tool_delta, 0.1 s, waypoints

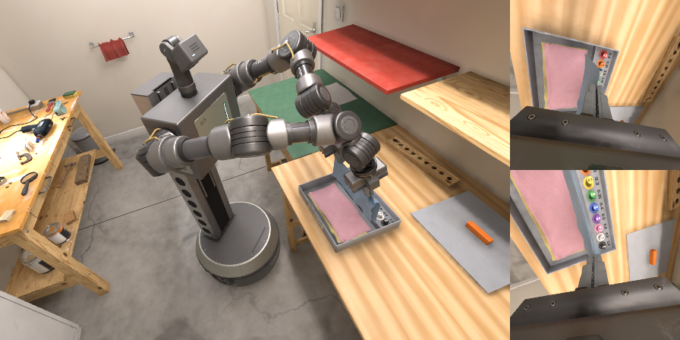R 259 670 527, 27 96 9, 92 -28 28, 2. L 209 669 688, 26 96 8, 92 -27 29, 2. Base. Camera 860, -11 70 71, 99 16 0

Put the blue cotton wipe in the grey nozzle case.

R499501519499500499498 L499500520498500499498 B500500500
